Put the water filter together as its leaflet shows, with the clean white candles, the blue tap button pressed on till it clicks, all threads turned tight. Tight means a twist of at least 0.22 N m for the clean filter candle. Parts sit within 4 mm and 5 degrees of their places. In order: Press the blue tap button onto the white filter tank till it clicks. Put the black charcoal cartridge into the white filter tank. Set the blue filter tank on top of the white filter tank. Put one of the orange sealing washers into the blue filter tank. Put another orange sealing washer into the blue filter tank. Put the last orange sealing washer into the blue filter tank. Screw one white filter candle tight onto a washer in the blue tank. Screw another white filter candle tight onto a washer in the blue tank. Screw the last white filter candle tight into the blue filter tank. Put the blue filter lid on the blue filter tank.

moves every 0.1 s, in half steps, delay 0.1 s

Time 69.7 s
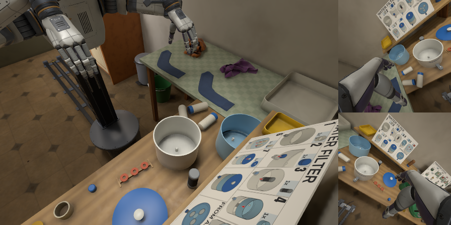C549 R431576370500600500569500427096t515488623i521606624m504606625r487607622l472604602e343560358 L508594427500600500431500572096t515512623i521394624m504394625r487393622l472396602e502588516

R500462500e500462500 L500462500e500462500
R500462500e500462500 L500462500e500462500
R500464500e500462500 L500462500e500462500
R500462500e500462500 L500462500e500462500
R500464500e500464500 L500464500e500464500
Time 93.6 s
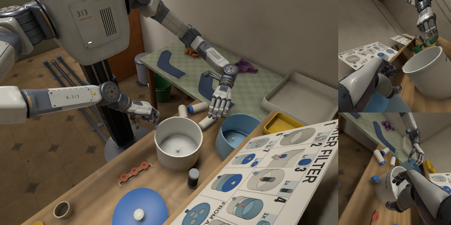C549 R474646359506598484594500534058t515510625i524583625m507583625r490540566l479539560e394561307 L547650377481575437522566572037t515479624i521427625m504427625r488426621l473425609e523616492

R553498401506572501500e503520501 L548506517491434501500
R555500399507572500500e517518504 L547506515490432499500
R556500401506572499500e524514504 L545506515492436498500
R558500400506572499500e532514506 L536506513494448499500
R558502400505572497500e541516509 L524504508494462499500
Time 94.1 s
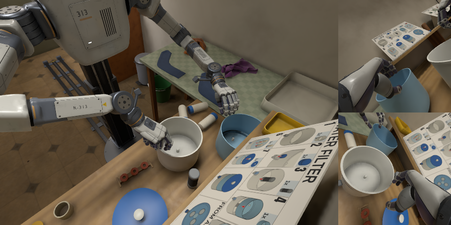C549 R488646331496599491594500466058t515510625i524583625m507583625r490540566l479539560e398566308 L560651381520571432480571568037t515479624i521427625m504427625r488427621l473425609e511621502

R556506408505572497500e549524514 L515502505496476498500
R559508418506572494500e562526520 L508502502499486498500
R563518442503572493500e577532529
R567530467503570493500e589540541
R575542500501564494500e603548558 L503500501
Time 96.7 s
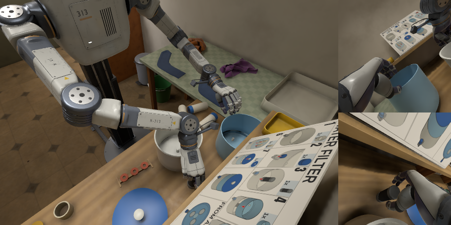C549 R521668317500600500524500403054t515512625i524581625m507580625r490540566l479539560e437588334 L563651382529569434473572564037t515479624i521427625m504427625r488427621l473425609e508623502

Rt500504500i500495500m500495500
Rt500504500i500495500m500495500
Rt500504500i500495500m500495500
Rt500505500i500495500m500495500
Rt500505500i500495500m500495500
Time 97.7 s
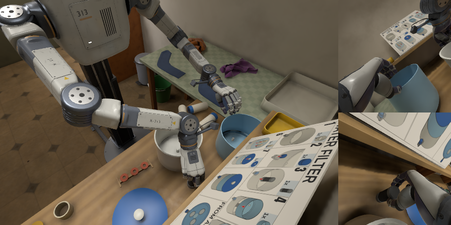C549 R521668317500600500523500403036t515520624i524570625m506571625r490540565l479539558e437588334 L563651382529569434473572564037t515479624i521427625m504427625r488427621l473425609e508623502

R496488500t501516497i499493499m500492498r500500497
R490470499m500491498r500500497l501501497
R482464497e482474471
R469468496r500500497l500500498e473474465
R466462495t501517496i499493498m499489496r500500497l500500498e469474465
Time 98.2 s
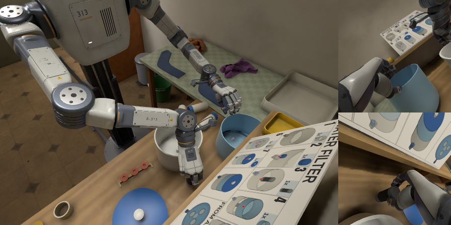C549 R517662317500600500524500403034t515521624i523569625m507572626r490540560l479540554e433584328 L563652382529569434473572564037t515479624i521427625m504427625r488427621l473425609e509623502

R476438496t501519495i499492498m499488496l500500498e473464468
R490416499t501522495i499491498m500487496r500501498l500501498e484456475
R498400501m500488496e489446479
R500392507500500500500l500501499e494442483
R496392517r499501499l500501499e493442485
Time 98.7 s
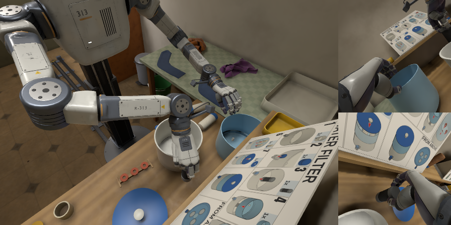C549 R513639317501600500523500403034t516522624i524569625m506571625r491541557l479541552e428571321 L563651382529569434473572564037t515479624i521427625m504427625r488427621l473425609e508623502

R492410536
R489436561
R485466585r500502499
R483492601
R483508605e530506521
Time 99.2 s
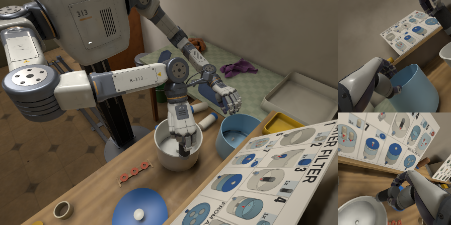C549 R510624335501600500523499403034t516522624i524569625m506572625r490543556l478541551e430565321 L563651382529569434473572564037t515479624i521427625m504427625r488427621l473425609e508623502

R484512602e536508527
R485510585e533510526
R488508560
R493504535
R497504521
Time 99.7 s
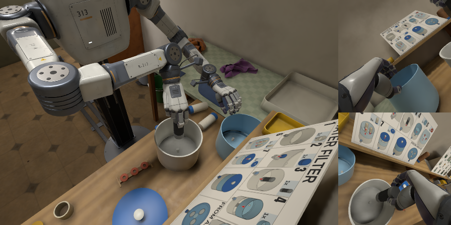C549 R506626354501600500523499403033t516522624i524569625m506571625r490543556l478541551e437567326 L563651382529569434473572564037t515479624i521427625m504427625r488427621l473425609e508623502

R497502511
hold
hold
hold
R503526501499500503500
R504556500
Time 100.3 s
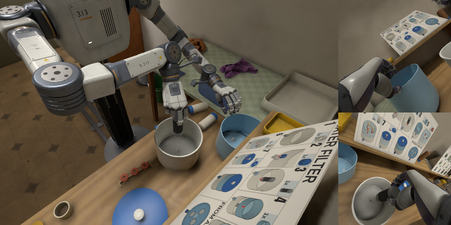C549 R506627356500600500523500403033t516522624i524569625m506571625r490543556l478541551e438569328 L563651382529569434473572564037t515479624i521427625m504427625r488427621l473425609e509623502

R506578501498500504500e510536515
R504590502e510544520
R503592501e504550518
R500590500500500500500e501546516
R499568498e501534513
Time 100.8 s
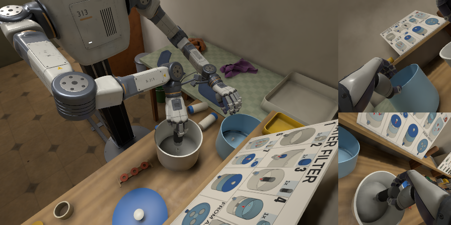C549 R507650356497600499523499403033t516522624i524569625m506571625r490543556l478541551e439581332 L563651382529569434473572564037t515479624i521427625m504427625r488427621l473425609e508623502

R500546500t500521495e498524508
R500530500e500516507
R498520501e500510504
R500516500
R500518500
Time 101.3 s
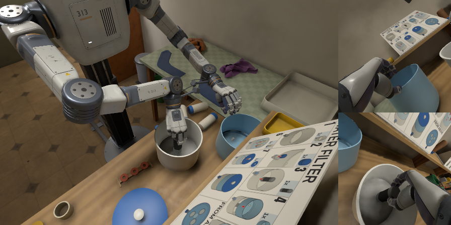C549 R507661356497600499523499403034t515522624i524568625m506572625r490543556l478541551e439586334 L563652382529569434473572564037t515479624i521427625m504427625r488427621l473425609e508623502

R500522500
R500522500
R500512500
hold
R500500500
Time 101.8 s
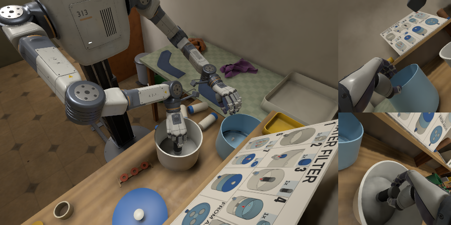C549 R507666356497600499523499403034t515522624i524568625m506572625r490543556l478541551e439588335 L563651382529569434473572564037t515479624i521427625m504427625r488427621l473425609e509623502

hold
Rt500516496i499494498m500490497
Rt500505499i500498499m500497499
Rt500499500i500501500m500501500
Rt500497500i500503500m500503500
R500498500t500496500i500505500m500505500
R500482500t500491500i500512500m500510500r500498504l500500503
R499462498t500493500i500510500m500507500r500499504l500499503
R499444498t500496500i500506500r500498507l501498506e500466486
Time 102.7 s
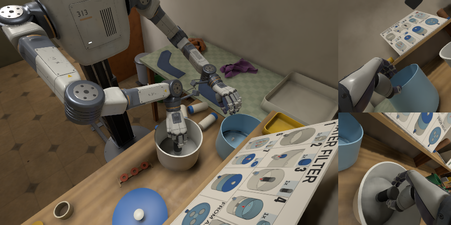C549 R507661356498600499523499403053t515512625i524580625m506581626r490541559l478541553e439586334 L563651382529569434473572564037t515479624i521427625m504427625r488427621l473425609e508623502

R494438499l500499503e498462482
R479440489500498500500r500500503l500500503e480464468
R457450477500494500500t500501500r500500502l500500502e462466455
R430462464500488500500r500500502e437468441
R410478455502486499500e415470433
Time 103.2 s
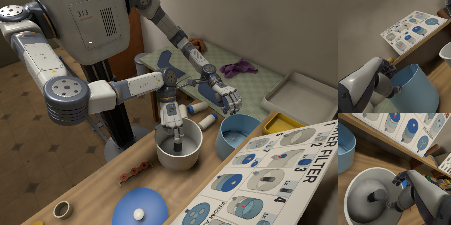C549 R498647351498600498528499404055t515512624i524581625m506582626r490540565l478540558e431576324 L563651382529569434473572564037t515479624i521427625m504427625r488427621l473425609e508623502

R404500449502484499500r500500501l501500501
R407526450500484500500
R417550458500484500500
R426570461502484499500l500499501e418516474
R433584464502484499500e428520484
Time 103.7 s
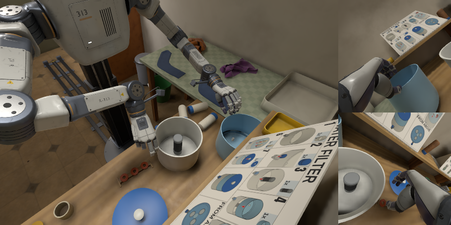C549 R474656339500600499542499409054t515512624i524581625m506582626r490540566l479539559e405576311 L563651382529569434473572564037t515479624i521427625m504427625r488427621l473425609e508623502

R438586468500484500500e437524490
R441586471500486500500e443528496
R448578474502488499500e450526499
R460558478502490499500
R474538485500494500500
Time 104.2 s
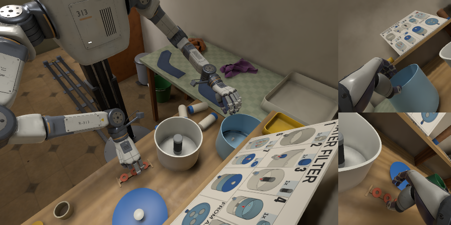C549 R459677331500600500554500416054t515512624i524581625m506582626r490540566l479539560e391583310 L563651382529569434473572564037t515479624i521427625m504427625r488427621l473425609e508623502

R486522492
R492512498500498500500
R496504498
hold
hold
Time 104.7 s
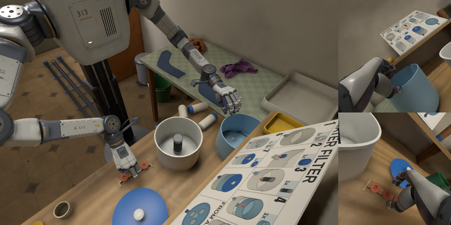C549 R457680330500600500555500417054t515512624i524581625m506582626r490540566l479539560e389584310 L563651382529569434473572564037t515479624i521427625m504427625r488427621l473425609e508623502

hold
L500518500t500497500i500501500r500502500l500501500
L500538500t501490498i499505499m500502499
L497544499t500496500i500502500m500501500r500501500
L497540499t500490498i500506499m500504500
L500534500t499505502i500499501m500500501
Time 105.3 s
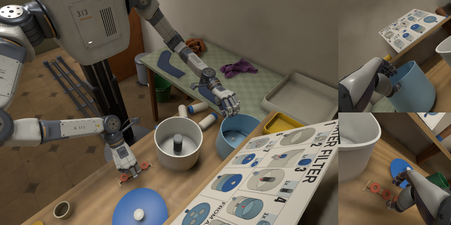C549 R457680330500600500555500417054t515512624i524581625m506582626r490540566l479539560e389584310 L563659382529569434473572564028t516473623i521430625m504429625r488428621l473426609e500630497

L502526499t499506501
L502518499
L500512500t500503500
hold
L500502500
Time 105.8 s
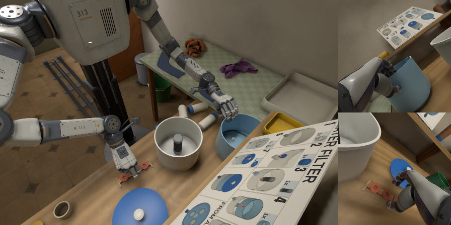C549 R457680330500600500555500417054t515512624i524581625m506582626r490540566l479539560e389584310 L563664382529569434473572564033t515477624i521429626m504429625r488428621l473426609e496633494

hold
L500500500
Lt500495500i500506500m500505500r500505500l500505500
hold
Lt500495500i500507500m500505500r500505500l500505500
Lt500496500i500507500m500505500r500505500l500505500
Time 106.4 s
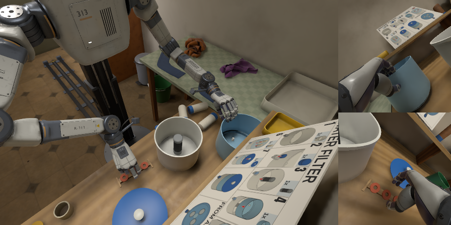C549 R457680330500600500555500417054t515512624i524581625m506582626r490540566l479539560e389584310 L563664382529569434473572564023t515473624i521435626m504434625r488433621l473431609e496634493

Lt500496500i500507500m500505500r500505500l500505500
Lt500496500i500502499m500506500r500505500l500499500
Lt500496500m500506500r500505500l500498500
Lt500496500m500506500r500505500
Lt500496500m500506500r500505500
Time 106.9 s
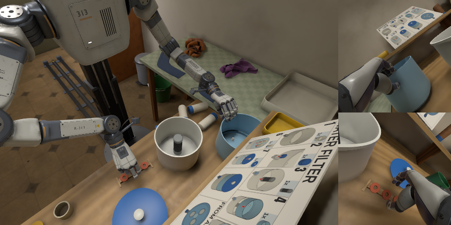C549 R457680330500600500555500417054t515512624i524581625m506582626r490540566l479539560e389584310 L563664382529569434473572564011t515467624i521438625m504443626r488441622l473431609e496633494

Lt500496500m500506500r500505500
Lt500499500m500501500r500504500
Lt501493498i500504499m501501499r500502499
Lt501486495i500508498m501502498r500503499l500501500
Lt502482493i500509497m500504497
L501496502r501503499
L501482506i499509497m500505498r501505498
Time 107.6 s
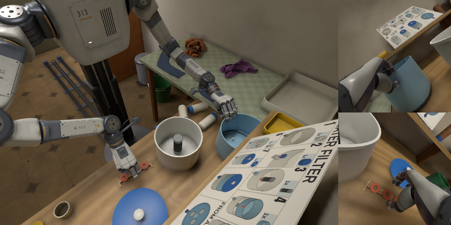C549 R457680330500600500555500417054t515512624i524581625m506582626r490540566l479539560e389584310 L563665382528570434473572564005t516463624i521440625m504446625r487444622l472432609e497633494

L502468515t501484494l500501500
L509468541e505480542
L516478570e486486549
L519482594e472488553
L521484605e465488553
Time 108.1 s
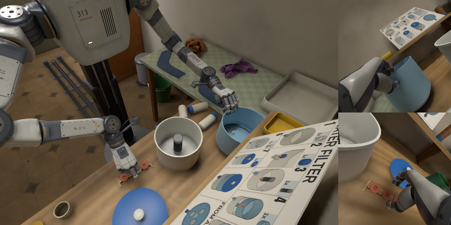C549 R457680330500600500555500417054t515512624i524581625m506582626r490540566l479539560e389584310 L566659393528570435472571565005t516463624i521440625m504447625r488445622l472433609e497627506

L524484606e464486548
L521484598497498499500e468486543
L508472573497496499500e472482541
L490458544497494499500e476478541
L469438510498490497500e486466546
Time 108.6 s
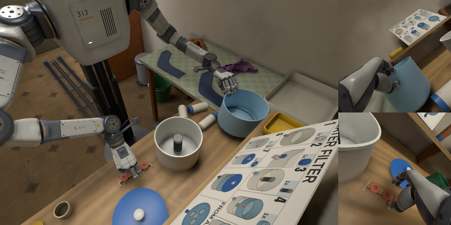C549 R457680330500600500555500417054t515512624i524581625m506582626r490540566l479539560e389584310 L570654418529570435471571564005t516464624i521440625m504447625r488445622l472433609e491621520

L451422481498486497500e505452549
L443412465496484498500
L437410459496484498500
L429416455497484499500t499483494m500503498l500501500e564426519
L424428451497484499500e555460494
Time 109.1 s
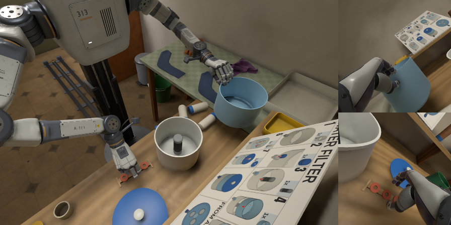C549 R457680330500600500555500417054t515512624i524581625m506582626r490540566l479539560e389584310 L556632412538570440463571559005t516464624i521440625m504447625r488445622l472433609e503600532

L418446448498482497500e533510470
L409460446498482497500e510558449
L405476442498484497500e478602431
L403490440498484497500e450624413
L404496437496484498500e429624398
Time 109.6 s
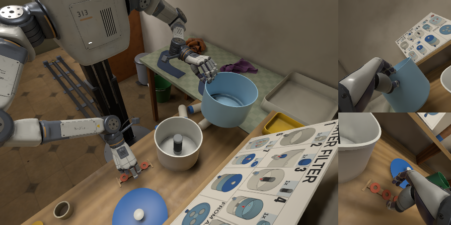C549 R457680330500600500555500417054t515512624i524581625m506582626r490540566l479539560e389584310 L532622397548570447454572552005t515464624i520440625m503447625r488445622l472433609e503618516

L404498437496486498500e411610393
L402496438499486498500e403592391
L401496439499486498500e398572389
L402498438498486497500e396552395
L403498440498486497500e399534403
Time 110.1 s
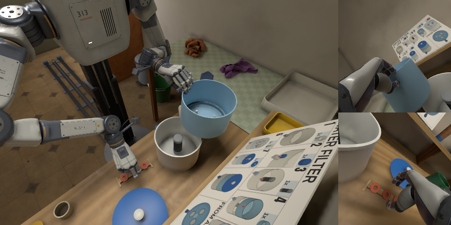C549 R457680330500600500555500417054t515512624i524581625m506582626r490540566l479539560e389584310 L506622380555570454446572544005t515464624i520440625m503447625r488445622l472433609e476641486

R500500500 L405498442499484498500e403520405
L410498443499486498500e413508413
L429496455499490498500e440500434
L453496470498494497500e479498454
L474498485498496497500e506500468
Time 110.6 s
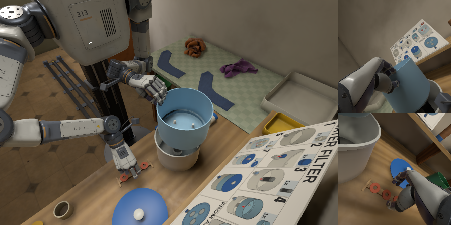C549 R457680330500600500555500417054t515512624i524581625m506582626r490540566l479539560e389584310 L483622366561570462441572537005t515464624i520440625m503447625r488445622l472433609e457644466

L489500493499498498500e513500480
L493498497e510498489
Le505498497
hold
hold
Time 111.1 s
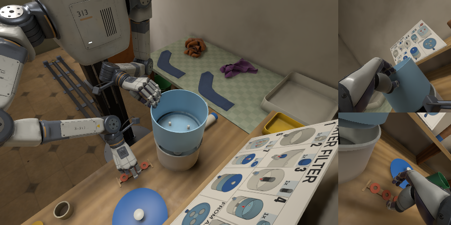C549 R457680330500600500555500417054t515512624i524581625m506582626r490540566l479539560e389584310 L481622364561570462441572536005t515464624i520440625m503447625r488445622l472433609e459644463

hold
hold
L501514502499502494500
L501526502497504492500t499484494m501502499r501505498l500502500
L501526502
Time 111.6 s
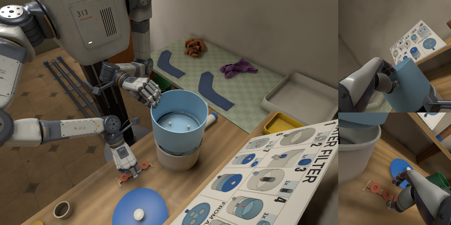C549 R457680330500600500555500417054t515512624i524581625m506582626r490540566l479539560e389584310 L481624365562568461442573537005t515464624i520440625m503447625r488445622l472433609e461644466

L501518502498502497500
L500514500
L500514500
L498512501
L498510501
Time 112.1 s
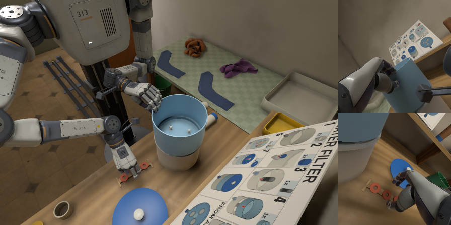C549 R457680330500600500555500417054t515512624i524581625m506582626r490540566l479539560e389584310 L481629365562568460443574537005t516464624i520440625m504447625r488445622l472434609e462644468

L500506500
hold
hold
L500502500500500500500t499492498i500504499m500501500r500502499
Lt500501500i500501500m500501500r500501500l500501500
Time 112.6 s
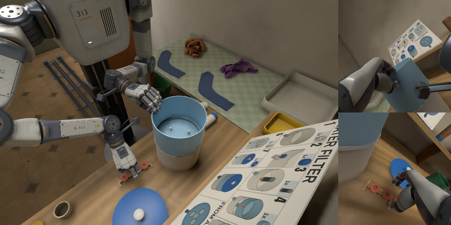C549 R457680330500600500555500417054t515512624i524581625m506582626r490540566l479539560e389584310 L481630365562568460443574537005t515464624i520440625m504447625r488445622l472434609e462644468

Lt500503500i500498500m500498500r500498500l500498500
Lt500505500i500496500m500496500r500496500l500496500
L500502500t500511500i500490500m500488500r500488500l500492500
L500496500t500514500i500485500m500484500r500485500l500490500
L500478500t500509500i500492500l500496500
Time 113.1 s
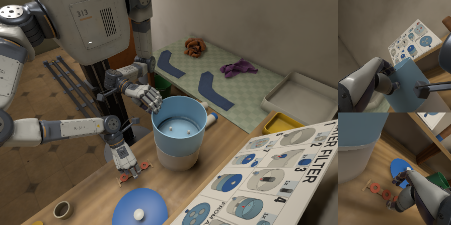C549 R457680330500600500555500417054t515512624i524581625m506582626r490540566l479539560e389584310 L481631365562568460443574537022t516472624i521432625m504438626r488436622l472428610e462644468

L501456502i501500500
L499440506i500504500l500502500e497500480
L503438512500504500500
L524454527498514497500t500499500i500501500
L553472547496522493500
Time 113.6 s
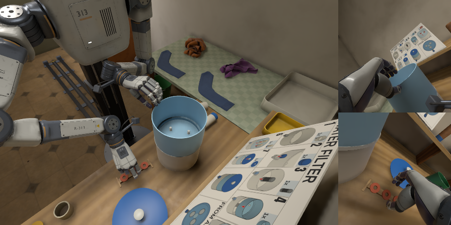C549 R457680330500600500555500417054t515512624i524581625m506582626r490540566l479539560e389584310 L482617366561567458444574538035t515478624i521429625m504429626r488428622l472426609e464644467

L581488562493532493500e595484625
L600498572490540492500e587460669
L602506573490544492500e579428686
L599510568489548493500e584398679
L585512548489546493500e574396633
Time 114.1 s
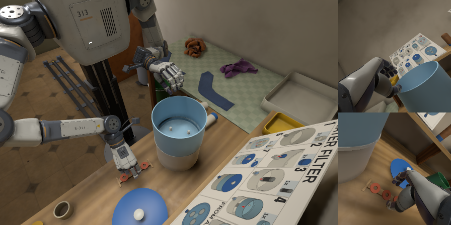C549 R457680330500600500555500417054t515512624i524581625m506582626r490540566l479539560e389584310 L505616383547560435465580549034t515478624i521429625m504429626r488428622l472426609e489629510

L573516534491540494500e552414587
L565518525492536495500e514450553
L564520523493536497500
L563528525497536499500
L561532526498536501500
